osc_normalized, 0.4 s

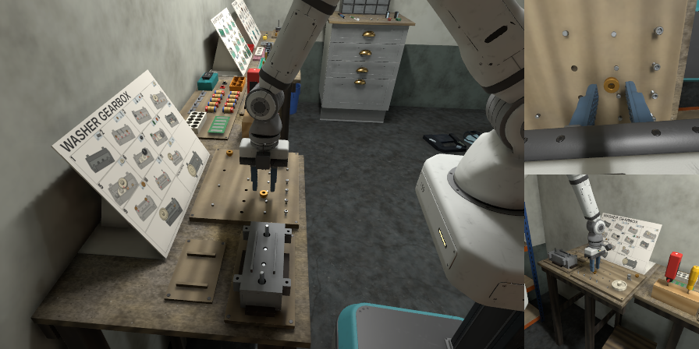R 529 -58 36, 0 0 -100, -100 -8 0, 33. Base. Camera 429 581 517, 13 -81 -57, -99 -17 1

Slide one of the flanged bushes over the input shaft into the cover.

[0.001, -0.003, -0.086, 0.000, 0.000, 0.000, 0.40, 0.000, 0.000, 0.000]
